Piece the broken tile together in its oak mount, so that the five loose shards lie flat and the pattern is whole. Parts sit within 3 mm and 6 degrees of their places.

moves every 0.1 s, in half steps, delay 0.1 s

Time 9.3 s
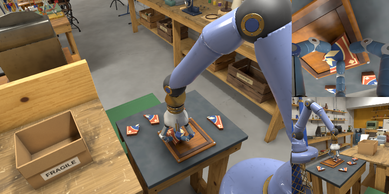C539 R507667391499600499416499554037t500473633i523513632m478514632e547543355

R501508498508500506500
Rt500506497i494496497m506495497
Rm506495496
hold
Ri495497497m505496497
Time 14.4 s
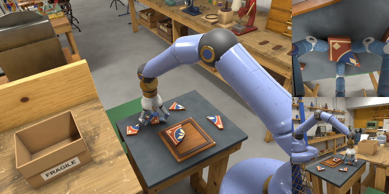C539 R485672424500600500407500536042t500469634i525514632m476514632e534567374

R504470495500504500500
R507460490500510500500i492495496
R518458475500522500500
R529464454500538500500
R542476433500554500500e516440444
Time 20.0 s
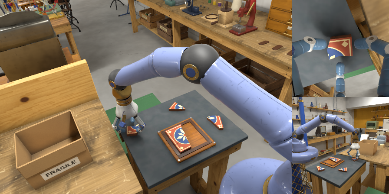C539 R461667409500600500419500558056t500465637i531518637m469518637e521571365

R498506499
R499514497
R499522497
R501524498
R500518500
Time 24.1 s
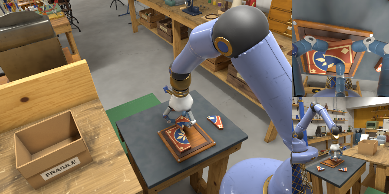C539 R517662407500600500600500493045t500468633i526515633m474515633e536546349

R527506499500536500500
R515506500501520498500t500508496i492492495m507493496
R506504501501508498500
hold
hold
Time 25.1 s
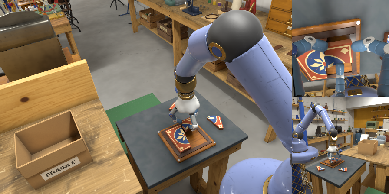C539 R521666407506600499596494474045t500468633i526514633m474514633e532549349

R499510497502500505500
R499510497508500512500
R501508498510500517500
R501506498509500519500m507494497
R503504499
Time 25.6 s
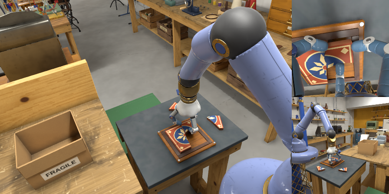C539 R520668406495600505596506474045t500468633i526514633m474514633e537546350

hold
R498502499500500500500
hold
Rt500506498i494494497m505496498
R500500500t500502499i498498499m502498499
R500498500t500499501i501500500m499500500
Ri501501500
Rt500498503i502501501m498501500
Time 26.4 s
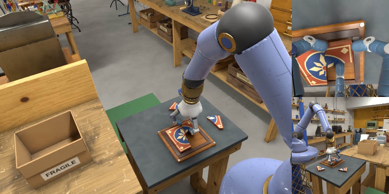C539 R520668406493600506596508474048t500467633i527515633m473515633e538546350

hold
hold
hold
R502492501500498500500t500499501i499500499m501501500
R508482501500492500500t500501498
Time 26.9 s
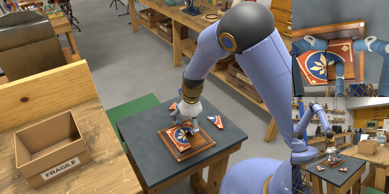C539 R520668406493600506596508474050t500467635i529516634m471516633e538545350

R526478505499478497500
R544480510500462496500
R561488516499444493500
R573496519499432493500
R581500520499428493500
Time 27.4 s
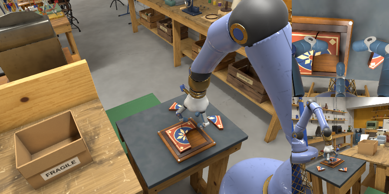C539 R531664409495600504600505507048t500468633i528516633m472517633e546542352

R581502520497428492500
R571504518496434494500
R559510515498444495500
R544516510499460497500
R528520506499474497500
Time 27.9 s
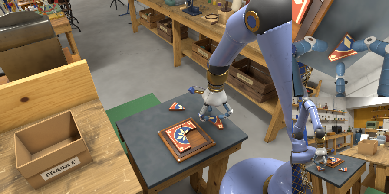C539 R549665413499600500580501560048t500468633i528516633m472517633e555543359

R512514503
hold
R500500500500500500500
hold
hold
R498506504
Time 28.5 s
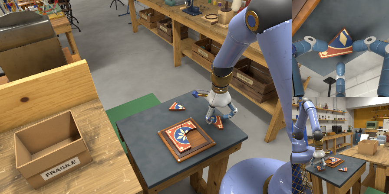C539 R551668414500600500575500566048t500468633i528516633m472517633e555543361

R497514507
R498520505
R499520502
R500514500
R500508500
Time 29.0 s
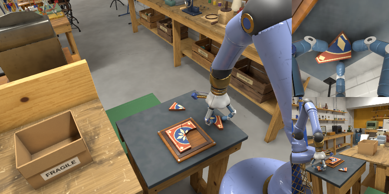C539 R551672415500600500575500566048t500468633i528516633m472517633e554546364

R500504500
hold
hold
hold
Rt500504500i495498500m504497499
hold
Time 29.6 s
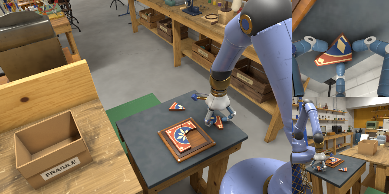C539 R551673415500600500575500566046t500469633i527515633m473516633e554546365

Ri495498500
Ri500499500m504497500
Rt500501499i495497498m505497499
Rt500504498i491495496m508495497
Rt500505498i490495496m508496496
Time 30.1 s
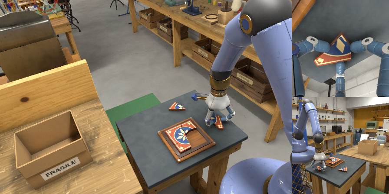C539 R551673415500600500575500566039t500471633i523513633m477513633e554546365

Ri492495497
R500496500m507496496
R500488500t500505497i492495496
R496476498500498500500m507495496
R493466495500496500500t500506497
R480460485500490500500
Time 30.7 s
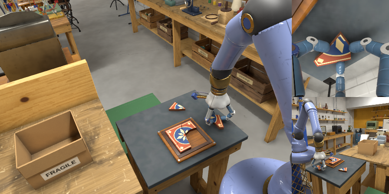C539 R551669415500600500574500567038t500471633i522512633m477513633e554544362

R462460472500480500500t500507497i491495495m509494495
R440468457500468500500i490494495
R422484444500456500500
R417496440498454499500
R426502446498458499500t500508496
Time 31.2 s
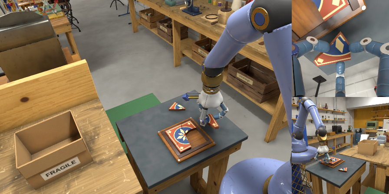C539 R537662404500600500554500584038t500471633i522512633m477513633e553539351

R442504457500468500500
R461508470500478500500
R479506484499488502500
hold
hold
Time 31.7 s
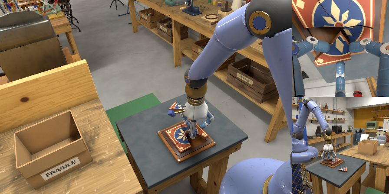C539 R525663396500600500534500594038t500471633i522512633m477513633e550539349

hold
Ri490494494m509493495
R501504503500504500500
R503510503499508502500
R503514503499508502500
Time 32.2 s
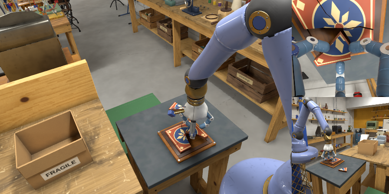C539 R525664396499600500537500593038t500471633i522512633m477513633e550540350

R501514503
R499512502
R498510504502500501500
R498508504505500502500
R500506500513500506500m508492495
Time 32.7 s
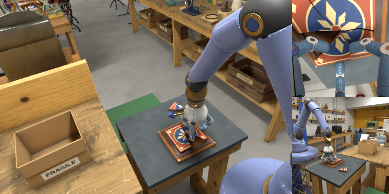C539 R525668397498600501538499592038t500471633i522512633m477513633e548541352

R501504498513500506500
hold
R500500500
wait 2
Rt500504499i495497498m505496498
R500498500t500501500i499500500m501500500
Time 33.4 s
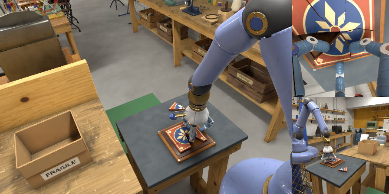C539 R525668397496600507538495592038t500470633i522512633m476512633e549540350

Rt500499500i501500500m499500500
Rt500498500i502501500m498501500
Rt500497500i503502500m497501500
Rt500497501i506504500m496503500
R500498500t500500499i503502500m498502500
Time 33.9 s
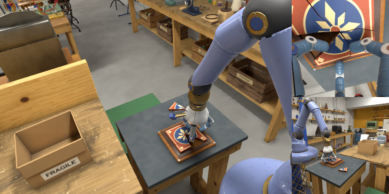C539 R525668397496600507538495592043t500468633i524513633m474513633e549540350

R498488504
R497480512500498500500t500502499
R490482533498492499500t500501500
R483488558497486497500
R475494587497480497500
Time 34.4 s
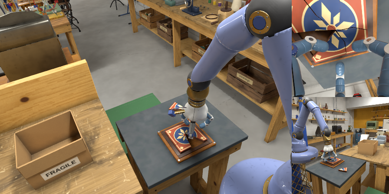C539 R524665402496600506535496594046t500469632i527515633m473515633e549541352

R470498605497474497500
R468500613495472496500
R468502613495474496500
R471506601496476498500
R476510585498480499500
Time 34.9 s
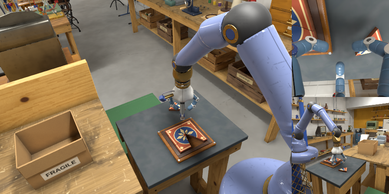C539 R516664429500600501513499599046t500469632i527515633m473515633e543556370

R484516561500486500500
R488518538500490500500
R495512517
hold
hold
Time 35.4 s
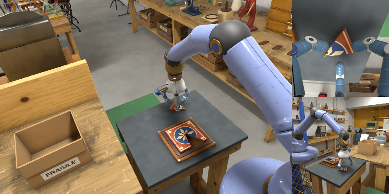C539 R513668441500600499503501600046t500469632i527515633m473515633e542564377

hold
R497506501
R495512502
R497516503
R499516502
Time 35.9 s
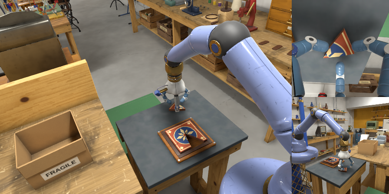C539 R512669441500600500503500600046t500469632i527515633m473515633e541565378

R500514500
R500508500
R500504500
hold
hold
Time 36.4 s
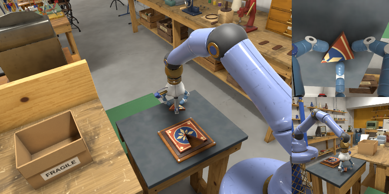C539 R512672441500600500503500600046t500469632i527515633m473515633e541566379

hold
Rt500503500i495497499m505498499
R500498500500498500500
Rt500503500i495497500m505498500
Rt500506500i496498500m504498500
Ri496498500m504498500
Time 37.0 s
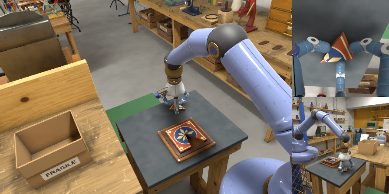C539 R512672441500600500502500600036t500473632i522512633m478513633e541566379

Rt500501500i500501500m500499500
Rt500501499i496498498m504498498
R500502500t500502498i494497497m505497497
R501498498t500503498i494496497m506497497
R501490498
R501476498500498500500m506496497
R500464496500494500500t500504498i494497497
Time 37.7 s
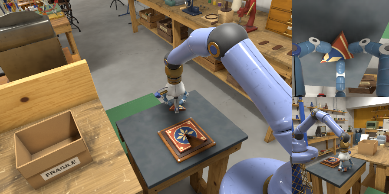C539 R512670441500600500502500600034t500474632i521511633m479513633e541565378

R502460486500482500500t500505497i493497496m507495496
R504460476500466500500
R508470462500448500500t500506497i492496495m508494495
R510484448500430500500e519462471
R510494441498420499500t500507497i491495495m509493495
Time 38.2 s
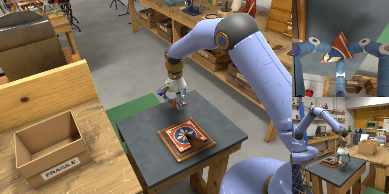C539 R513662434500600501472499596034t500474632i520511633m479513633e546556372

R511498439498416499500
R513500440498416499500
R512500438498416499500
R511498439498418499500
R511498439498416499500
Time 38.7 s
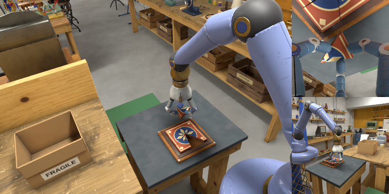C539 R516662418500600501414499550033t500474633i520511633m479513633e553547365

R511498439498416499500
R512500438498416499500
R512500438498418499500
R511498439498416499500
R511498439498416499500
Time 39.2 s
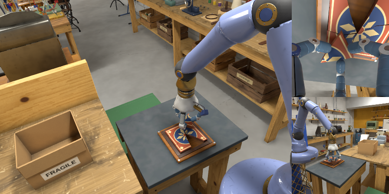C539 R519662402500600501403500477033t500474633i520511633m479513633e560541359

R511500439498416499500t500508496m509492494
R510500441498422499500
R509502449498432499500
R508504462498448499500
R505508474498464499500
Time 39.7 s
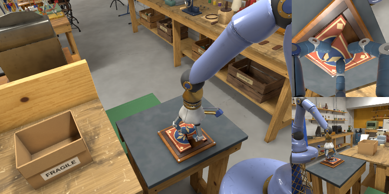C539 R522662388500600501440501420033t500474633i520511632m479513633e564538355

R502506486498480499500
hold
hold
hold
R503504499500504500500
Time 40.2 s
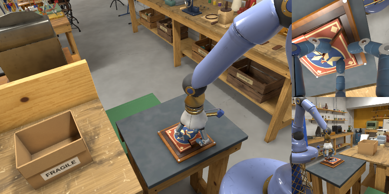C539 R522663385501600500451500413033t500474633i520511632m479513633e564538355

R503510499498506499500
R503512499
R500514500
R497512501
R497512503502500501500i491496496m508491494
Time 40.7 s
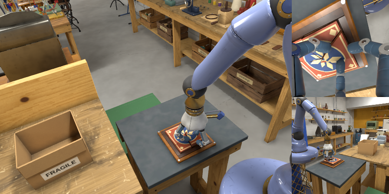C539 R523666385501600499448500414033t500474633i520511632m479513633e563539357

R499510502507500503500
R503508499510500507500
R501504498508500506500t500506497i495497497m506493495
hold
R500500500
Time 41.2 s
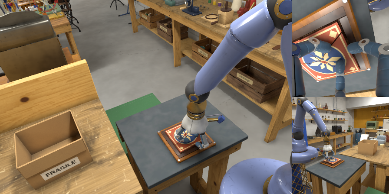C539 R522668386497600505448503414033t500473633i520511633m479512633e562539356

Rm506493496
Rt500505497i496498498m505495497
Rt500502499i499499499m502498499
R500498500t500499500i501500500m499500500
Rt500498500i501501500m499501500
Rt500497500i502501500m498501500
Rt500497500i505503500m497502500
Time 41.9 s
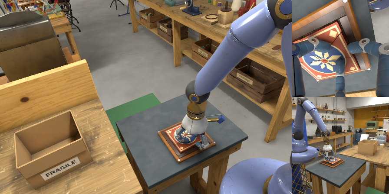C539 R522668386497600505448503414036t500471633i521511633m478513633e562539356

Rt500499500m497502500
R500496500t500498500i505504500m496503500
R500480500t500494504i508505506m492505506
R501458503t500489510i512507512m491506511
R507428514498500499500t500486513i510506511m488507513
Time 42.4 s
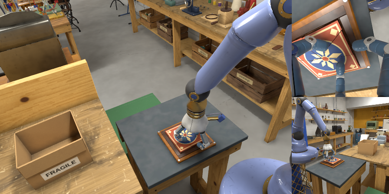C539 R522664386497600505448503414057t500464638i532518639m469518639e564537353

R513404525495500498500i508505507
R514394532495500498500m495502503
R512398532495500498500
R510418526495500498500t500500499
R509444519495500498500t500500499
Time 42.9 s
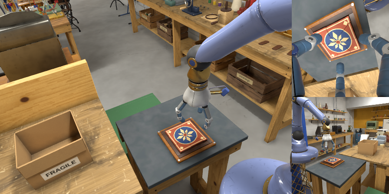C539 R526639392499600502448501414076t500454647i540523646m460523646e571532341

R506470511
hold
hold
hold
hold
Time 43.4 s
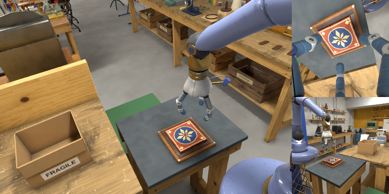C539 R526635394499600500448500414076t500454646i540523646m460523646e572532340

hold
hold
hold
hold
hold
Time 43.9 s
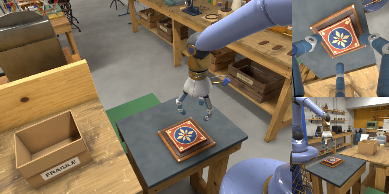C539 R526635394500600500448500414076t500454646i540523646m460523646e572532340

done
